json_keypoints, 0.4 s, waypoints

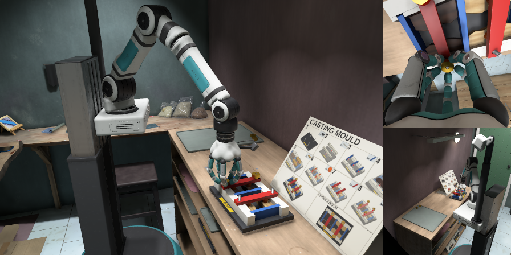R 456 -372 88, 0 1 -100, -83 -56 -1, 31, tips 0 -24 146, 21 -10 146, 16 17 146, -12 21 146, -24 -4 147. Base. Camera 295 -1234 584, 6 94 -33, 100 -7 -3
{"arm": {"points": [455.9, -373.2, 207.8, 477.6, -357.9, 88.0, 435.1, -386.9, 87.6], "thumb": [0.0, -23.7, 146.1], "index": [20.8, -9.7, 145.9], "middle": [16.2, 17.2, 145.9], "ring": [-12.0, 20.5, 146.0], "little": [-23.5, -4.4, 146.7]}, "base": [0.0, 0.0, 0.000]}

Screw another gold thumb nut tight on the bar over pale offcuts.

{"arm": {"points": [454.7, -373.1, 207.6, 479.1, -356.0, 87.8, 431.2, -388.6, 87.4], "thumb": [0.0, -26.8, 146.1], "index": [25.3, -8.9, 146.8], "middle": [17.2, 22.2, 146.0], "ring": [-16.0, 22.5, 146.0], "little": [-26.2, -7.8, 147.0]}, "base": [0.1, 0.1, 0.000]}
